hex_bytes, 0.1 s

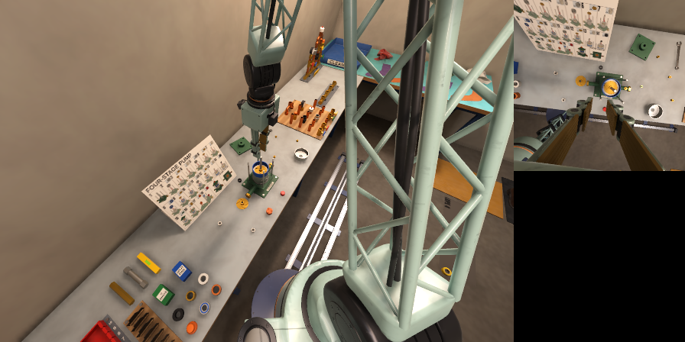R 13 600 537, 0 100 1, 55 -1 84, 37. Base. Head -2 55. Camera 1761, 0 82 58, 100 0 0

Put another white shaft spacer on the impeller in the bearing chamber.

7826F582D800800800CAD800800800800800
